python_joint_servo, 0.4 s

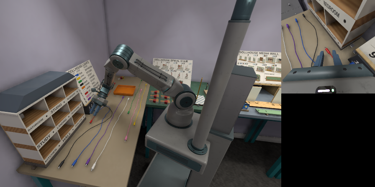R joints -32 53 -37 102 -91 -70 39, 589 197 861, 7 69 -72, 99 -10 0, 28. Torso joints 516. Base. Camera -57 652 1426, 45 -75 -49, -86 -52 2
arm.servo_j([-0.556, 0.931, -0.648, 1.785, -1.592, -1.219, 0.685])
arm.gripper.move(0.028)
torso.move(0.516)
base.move(0.000, 0.000, 0.000)

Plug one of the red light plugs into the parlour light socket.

arm.servo_j([-0.551, 0.941, -0.643, 1.767, -1.598, -1.226, 0.688])
